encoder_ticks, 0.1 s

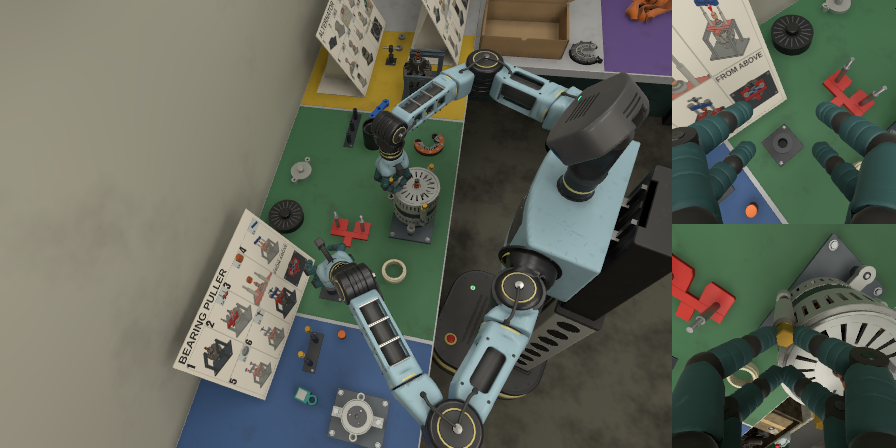R joints 90 20 -86 90 -86 93 16, 456 -15 175, -7 4 -100, -59 -81 1, 9, tips 19 -12 130, 19 13 130, -19 4 130, -19 -7 130. L joints 81 91 -76 126 -95 53 -77, 494 299 236, 61 -28 -74, -42 -91 0, 47, tips 19 32 131, 19 -32 131, -19 -32 131, -19 32 131. Torso joints 706. Base. Camera 168 585 1198, 32 -36 -88, -87 -48 -12
3070,2271,1073,3068,1075,3108,2234,9,19,-12,130,19,13,130,-19,4,130,-19,-7,130,2970,3087,1189,3484,967,2649,1167,47,19,32,131,19,-32,131,-19,-32,131,-19,32,131,706,0,0,2048

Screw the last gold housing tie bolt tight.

3071,2280,1072,3077,1060,3072,2647,0,19,2,123,19,-8,120,-19,-18,117,-19,15,117,2970,3088,1189,3485,967,2649,1167,47,19,32,132,19,-32,131,-19,-32,131,-19,32,131,706,0,0,2048
